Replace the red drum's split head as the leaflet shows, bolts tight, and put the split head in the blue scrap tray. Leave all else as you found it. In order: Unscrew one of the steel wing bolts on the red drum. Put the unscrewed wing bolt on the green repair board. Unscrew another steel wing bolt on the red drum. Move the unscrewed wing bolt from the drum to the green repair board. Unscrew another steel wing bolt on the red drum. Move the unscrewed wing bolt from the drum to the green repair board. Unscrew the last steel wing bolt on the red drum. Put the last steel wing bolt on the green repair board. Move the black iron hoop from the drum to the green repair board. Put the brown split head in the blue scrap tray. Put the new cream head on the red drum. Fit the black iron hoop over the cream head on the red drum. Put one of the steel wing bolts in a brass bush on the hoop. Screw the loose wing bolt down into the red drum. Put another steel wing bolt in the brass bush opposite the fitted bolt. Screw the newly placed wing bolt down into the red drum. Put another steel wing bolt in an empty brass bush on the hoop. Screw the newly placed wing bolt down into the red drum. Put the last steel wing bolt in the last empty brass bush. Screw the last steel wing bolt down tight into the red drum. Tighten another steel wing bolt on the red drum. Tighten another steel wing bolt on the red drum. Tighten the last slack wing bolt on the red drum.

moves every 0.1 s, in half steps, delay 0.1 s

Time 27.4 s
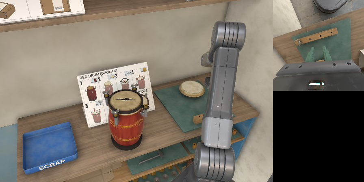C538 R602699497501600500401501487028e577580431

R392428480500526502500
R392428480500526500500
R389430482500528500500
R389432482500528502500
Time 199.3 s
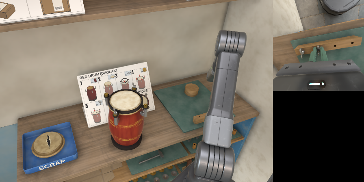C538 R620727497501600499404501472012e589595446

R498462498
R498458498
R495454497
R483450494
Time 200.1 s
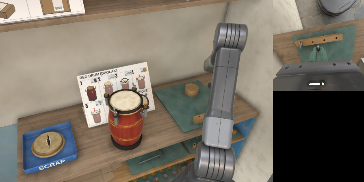C538 R607705494501600500405501470012e578580431

R394424479500494502500
R394424479500496502500
R394424479500494502500
R394426479500492502500
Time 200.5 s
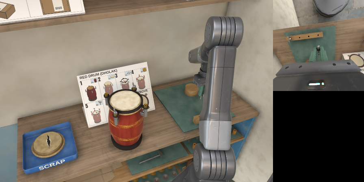C538 R584688490501600500406501466012e567571417

R394426479500492502500
R392426478500492500500
R392426478500490500500
R392428478498486502500
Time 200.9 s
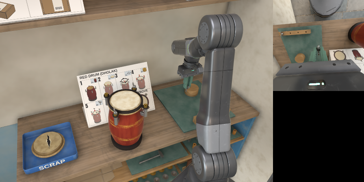C538 R561672485501600501408501460012e560566404

R393430476498484502500
R391430476500482502500
R389434475500476502500
R387442475500472502500
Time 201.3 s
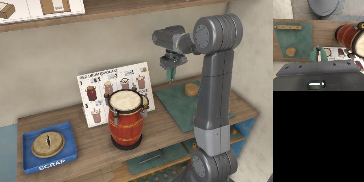C538 R537657480501600500414501448012e555563396

R380458476500470500500
R375474475500468500500
R373494474500468502500
R373508474500468502500
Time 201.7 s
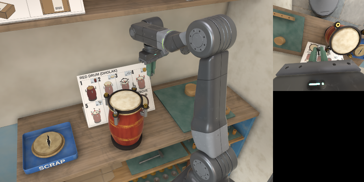C538 R511649475501600501429501430012e548564395

R374522477500468502500
R376532479500470502500
R386534481500472502500
R396532481500474502500
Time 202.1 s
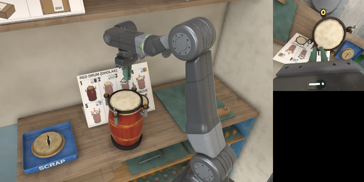C538 R484654469501600500446501416012e535569398

R415528485500478502500
R435522489500484502500
R456514493500488502500
R475508495
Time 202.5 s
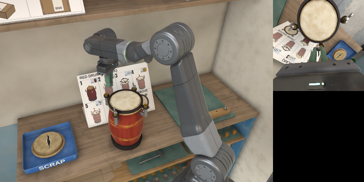C538 R467660466501600500459500409012e525573401

R489502496500496500500
hold
hold
hold
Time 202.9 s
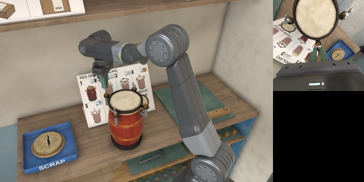C538 R464661466501600500462500407012e524574401

hold
hold
hold
R506498501
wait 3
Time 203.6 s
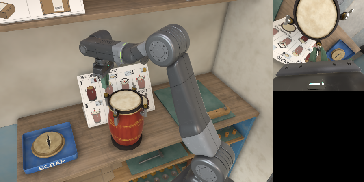C538 R465661466501600500462500407012e525574401

R500504498
R500510498
R500512498
R500512498
R502512498
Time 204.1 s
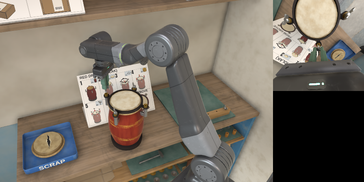C538 R465663466501600500462500408012e524575401

R502512498
R502508500
hold
hold
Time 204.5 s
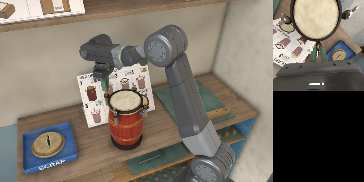C538 R465666466501600500462500407012e523575402

hold
R503504496
R503512496
R502518498
R502518498
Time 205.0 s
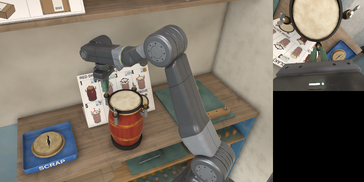C538 R465667466501600500462500408012e523575402

R502512498
hold
hold
R502500500500500500530
hold
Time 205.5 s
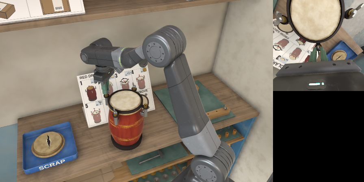C538 R465669466500600500462500407012e522576402

hold
hold
hold
hold
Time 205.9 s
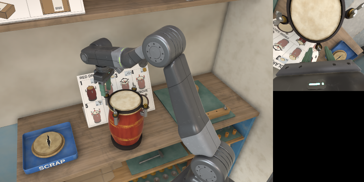C538 R465670466501600500462500407042e522576403

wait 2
R517498479
R528498461
R524496460502498500500
R506498469500496500500
